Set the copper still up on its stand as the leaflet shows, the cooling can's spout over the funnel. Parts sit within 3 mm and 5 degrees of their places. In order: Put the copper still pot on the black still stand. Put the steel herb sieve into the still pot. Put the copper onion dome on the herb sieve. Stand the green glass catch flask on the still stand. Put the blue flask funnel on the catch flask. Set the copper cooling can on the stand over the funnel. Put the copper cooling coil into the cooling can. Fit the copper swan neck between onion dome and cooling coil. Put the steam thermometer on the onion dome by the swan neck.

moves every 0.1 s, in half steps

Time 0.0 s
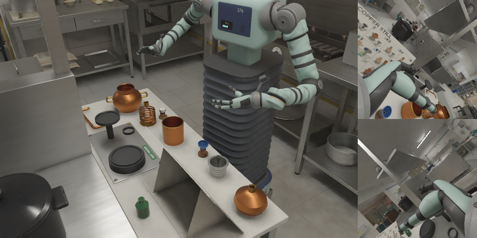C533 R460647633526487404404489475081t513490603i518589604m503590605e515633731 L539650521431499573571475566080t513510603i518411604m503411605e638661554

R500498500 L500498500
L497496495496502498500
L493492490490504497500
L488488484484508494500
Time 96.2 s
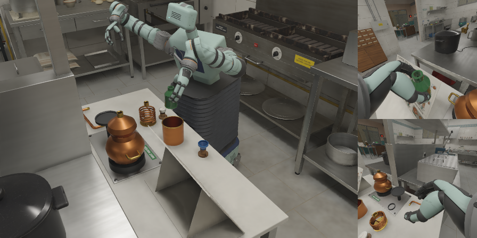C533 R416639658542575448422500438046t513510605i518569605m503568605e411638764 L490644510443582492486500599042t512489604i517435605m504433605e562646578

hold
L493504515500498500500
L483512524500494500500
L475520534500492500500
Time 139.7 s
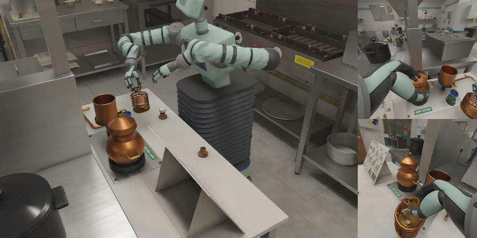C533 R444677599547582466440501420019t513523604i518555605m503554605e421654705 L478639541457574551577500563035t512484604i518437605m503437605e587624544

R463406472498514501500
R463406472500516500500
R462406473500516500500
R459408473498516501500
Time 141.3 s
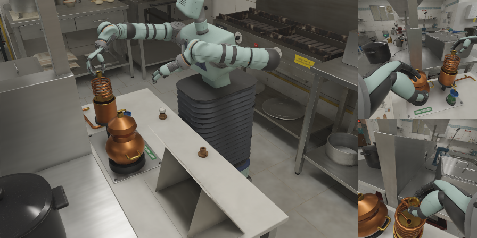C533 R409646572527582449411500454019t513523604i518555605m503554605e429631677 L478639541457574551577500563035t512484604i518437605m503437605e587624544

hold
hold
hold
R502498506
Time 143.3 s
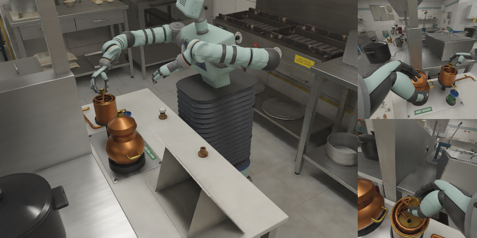C533 R409668572525583450411499454019t513523605i518555605m504554605e427645679 L478639541457574551577500563035t512484604i518437605m503437605e587624544

R503524505 L502496503
R502518506
R501510504
hold
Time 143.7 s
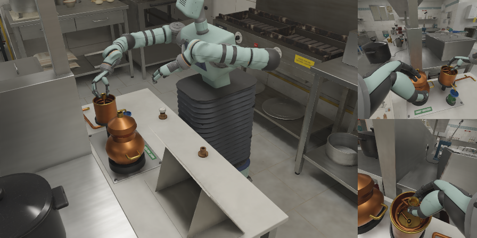C533 R409674572525583450411499454019t513523605i518555605m504554605e426647680 L478639541457574551577500563035t512484604i518437605m503437605e587624544

hold
R502500503t501513496i499492497m500495498
Rt500504499i500497499m500498499
Rt500499500i500501500m500501500
Rt500498500i500501500m500501500
Rt500498500i500501500m500502500
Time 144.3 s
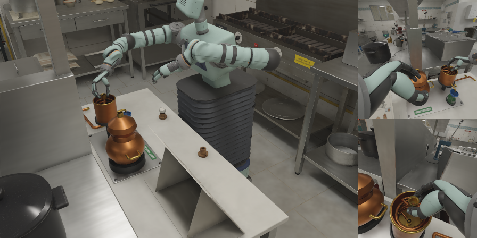C533 R409674572525583450411499454023t514521605i518557605m504555605e426647680 L478639541457574551577500563035t512484604i518437605m503437605e587624544

Rt500498500i500502500m500502500
Rt500495500i500505500m500507500
Rt499490500i500511500m500512500
Ri499508500m500510500
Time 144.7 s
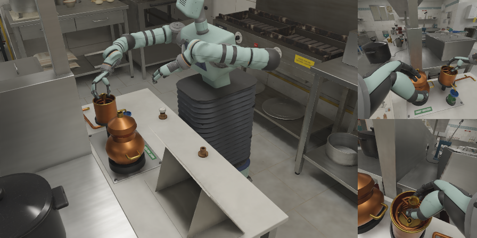C533 R409674572525583450411499454033t513517605i518562605m504561605e426648680 L478639541457574551577500563035t512484604i518437605m503437605e587624544

R500496503
Rt500498500
hold
R501494504
R500480507
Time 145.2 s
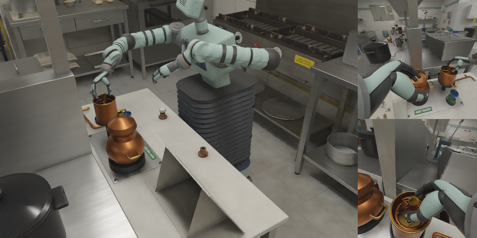C533 R409674572525583450411499454044t513511605i517567605m503567605e426647680 L478639541457574551577500563035t512484604i518437605m503437605e587624544

R496464512501500502500
R489452522502498503500
R480454534505498504500
R464490543513498508500
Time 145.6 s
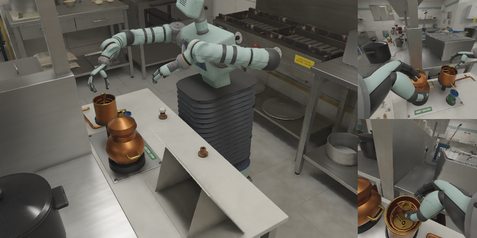C533 R406666577523584452412498453044t513511605i517567605m503567605e425642683 L478639541457574551577500563035t512484604i518437605m503437605e587624544

R450534550522496511500
R446560552524496513500
R450570550525496514500
R451574549525496514500
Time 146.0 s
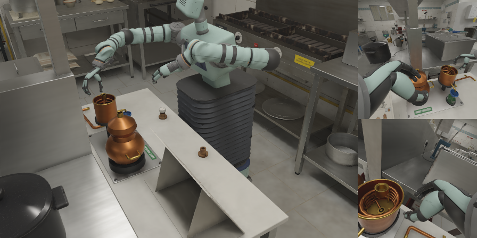C533 R396676586517592465413498451044t513511605i517567605m503567605e424643687 L478639541457574551577500563035t512484604i518437605m503437605e587624544

R452574546522496514500
R453576545521496512500e499534498
R452578546522496511500e502536496
R453578548524496513500
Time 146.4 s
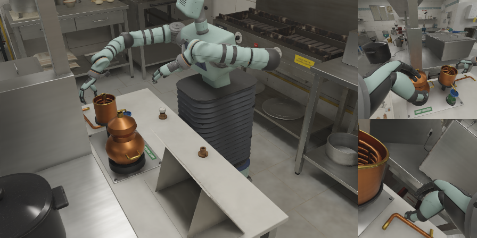C533 R383696598508599485415499447044t513511605i517567605m503567605e423649688 L478639541457574551577500563035t512484604i518437605m503437605e587624544

R453574545522496514500
R460568540518498512500
R466558536515498511500
R474544528513498508500
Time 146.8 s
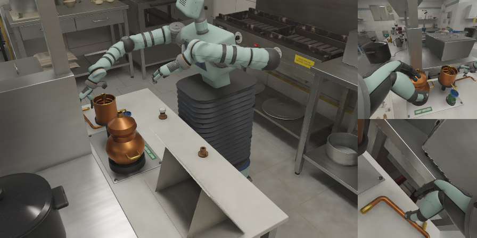C533 R374712607500600500417499445044t513511605i517567605m503567605e424655687 L478639541457574551577500563035t512484604i518437605m503437605e587624544

R481528521509498506500
R491514511505498504500
R497504507
hold
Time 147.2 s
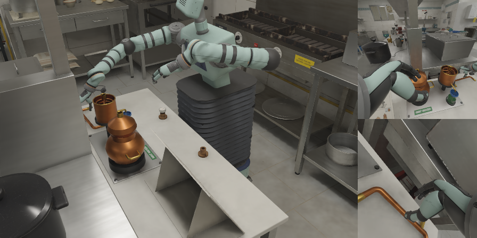C533 R371716609497600504417500444044t513511605i517567605m503567605e425657686 L478639541457574551577500563035t512484604i518437605m503437605e587624544

hold
hold
R502512503t500505500i500496500m500495500
R503530505i500497500m500499500
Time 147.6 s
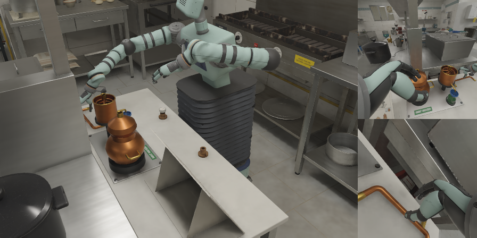C533 R371719610497600504417500444040t513513605i517565605m504565605e425657686 L478639541457574551577500563035t512484604i518437605m503437605e587624544

R503540505501502502500t500502500i500498500m500499500
R502544503t500503500i500498500m500499500
R502540503t500509498i500494499m500496499
R503534505t500501500i500499500m500499500
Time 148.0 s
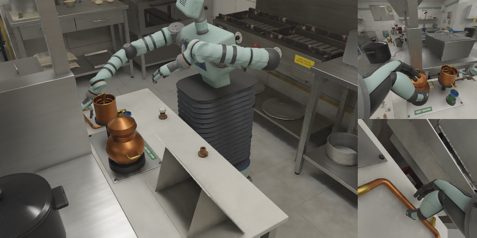C533 R371728610497600505417500445031t513519604i517561605m504563605e427663684 L478639541457574551577500563035t512484604i518437605m503437605e587624544

R502526506t500507499i500495500m500498500
R501518504t500496501i500502501m500500501
R502508503i500501500
hold
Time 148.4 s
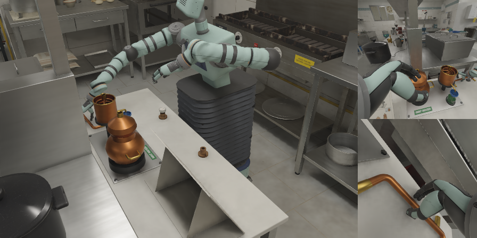C533 R371732610496600505417500444031t513518605i517560605m504563605e428665683 L479639541457574551577501563035t512484604i518437605m503437605e587624544

R502504503i501503500
Rt500497500i501503500
Rt500502500i501499500m500497500
Rt500504500i500496500m500494500
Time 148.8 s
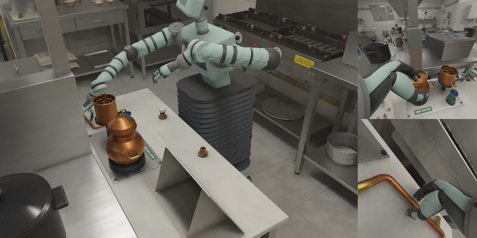C533 R371732610496600505417500445031t513518604i518561605m504562606e428666682 L479639541457574551577500563035t512484604i518437605m503437605e587624544

hold
Rt500505500m500494500
Rt500505500i500496500m500494500
Rt501506500i500496500m500494500
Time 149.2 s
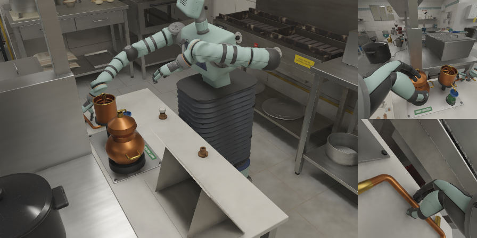C533 R371732610497600505417500445024t512519605i518557605m504554606e428666682 L479639541457574551577500563035t512484604i518437605m503437605e587624544

Rt501506500m500494500
Rt501507499i500496500m500494499
Rt501508499i500496500m500494499
Rt501509499i500496500m500500499
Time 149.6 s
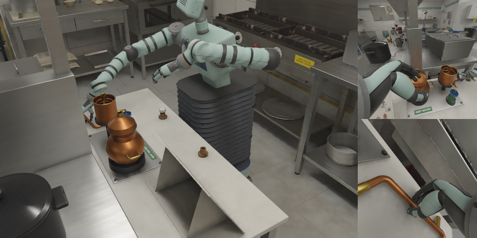C533 R371732610497600505417500445017t512521605i518553605m504549605e428666682 L479639541457574551577500563035t512484604i518437605m503437605e587624544

Ri500495500m500502500
Rt500502500i500495500
Ri500495500
Ri500495500
R501504504t501504499i500498500
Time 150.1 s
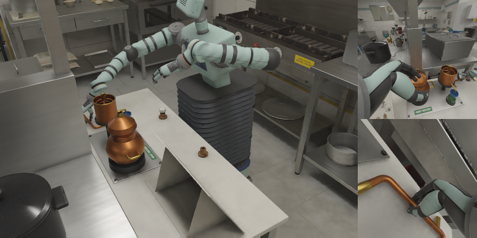C533 R371731610496600505417500445014t512523605i518548606m504550605e428666682 L479639541457574551577500563035t512484604i518437605m503437605e587624544

Rt502516496i499493497m500496499
Rt503528489i499486493m500492496
Rt504534484i499480489m500490495
R502500506t504531485
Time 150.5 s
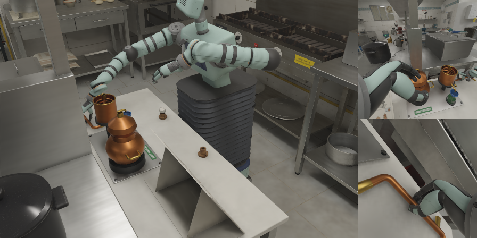C533 R371732610496600505417499444009t512527604i517548605m503549605e428666682 L479639541457574551577500563035t512484604i518437605m503437605e587624544

R503488505t504531485i499479489m501490495
R503472505
R507450503497498500500
R513436501494492502500
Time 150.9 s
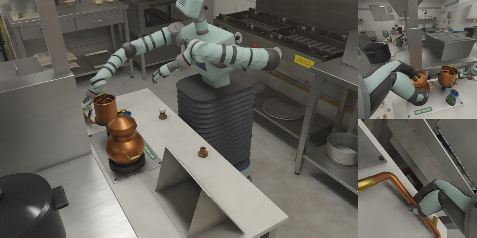C533 R371725610496600503418499443009t512527604i517548605m504549605e426662685 L478639541457574551577500563035t512484604i518437605m503437605e587624544

R528432498490484502500e483478541
R541432496485478503500 L501498504502500499500
R548436495481474504500 L494498509507498495500
R553438495479472505500 L488498514511494492500
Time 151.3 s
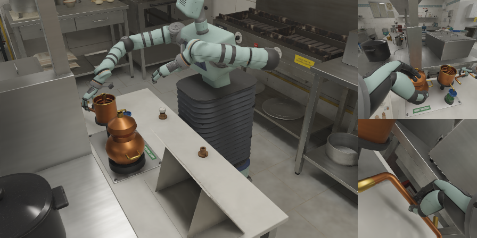C533 R380711608493599490429488431009t512527604i517548605m504549605e422657697 L478639542458573554576496564035t512484604i518437605m503437605e586624544

R553440495479472505500 L483500517516492488500
R553440492479470505500 L479500519521492485500
R553440492479470505500 L476500522525490483500
R553444492479470505500 L474500523526488482500
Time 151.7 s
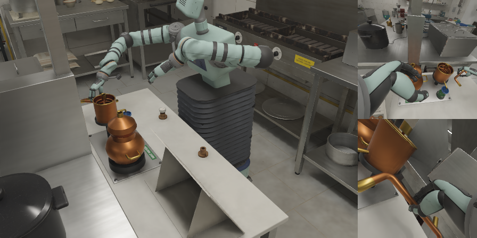C533 R392698605492596474446474420009t512527604i517548605m504549605e421654708 L473640546463568563570476567035t512484604i518437605m503437605e580621542

R553446492479470505500 L473500524526488482500
R553444492479470505500 L474500526526490482500
R550444492479470505500 L474502526528488480500
R552444490479470505500 L474502526529488482500e454478498
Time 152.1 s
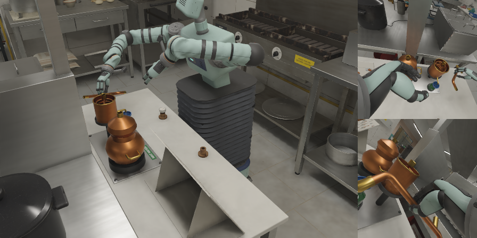C533 R403687602496591458466459415009t512527604i517548605m504549605e421653714 L466641551466558574559452565035t512484604i518437605m503437605e570617540

R553444492479470505500 L473502524527488483500e456480499
R553444492477470506500e499472508 L474500523526488482500
R552446490477470506500e500454503 L476502524526490482500
R552448488479472505500e502418489 L476500524526490482500
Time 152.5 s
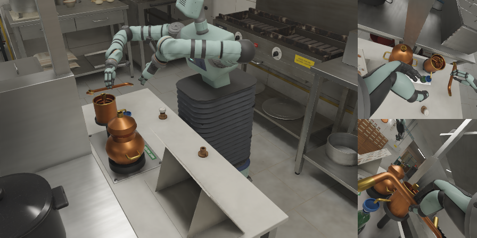C533 R414676600503583444487445418009t512527604i517548605m504549605e420647716 L460641556468547582545432557035t512484604i518437605m503437605e562613540

R541454488481478504500t503530486e510368469 L482500520521490485500e470494499
R530464498487482502500e519378467 L486500515516492488500e470500499
R530468501491484501500e515430480 L489500512513494491500
R536470499491482504500 L487500516514494492500
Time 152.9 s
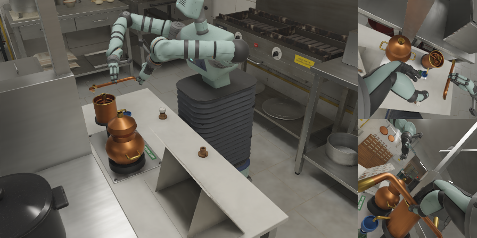C533 R421668598510577436499436423009t512527604i517548605m504549604e423625712 L457642560467539586535421550035t512484604i518437605m503437605e556613540

R540462494486478505500 L482502520521492488500
R546452492482474505500 L477500523525490483500
R550448492479472505500 L476502524526488482500
R552446490479470505500 L476502524526488482500
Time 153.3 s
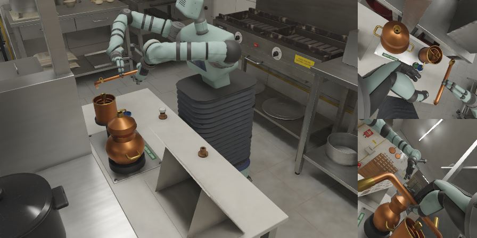C533 R431658595520568429516426434009t512527604i516548605m504549604e424621710 L451642564464527589521409535035t512484604i518437605m503437605e549613540

R549448490480472507500 L476502524528490480500
R545452491482474505500 L477500526527490483500
R537460494483478504500 L480502524524490486500e466502504
R531466495485482503500 L482500520520490486500
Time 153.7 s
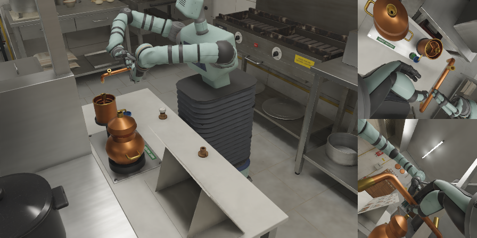C533 R440648593531559426530420448009t512527604i516548605m504549604e425619706 L446643569460514591507402518035t512484604i518437605m503437605e541614541

R525472497490486502500 L487498516515492490500
R519478499494490502500 L492500513511496492500
R512486499496494501500 L496498508507498495500
hold
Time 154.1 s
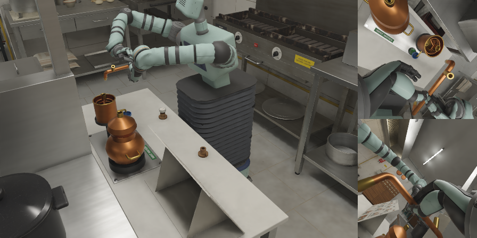C533 R443645592535556425534418454009t512527604i516548605m504549604e425618704 L444643571458509590501401511035t512484604i518437605m503437605e538614541

hold
R502496503
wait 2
L495500518500498497500
L487504534504494495500m500501500
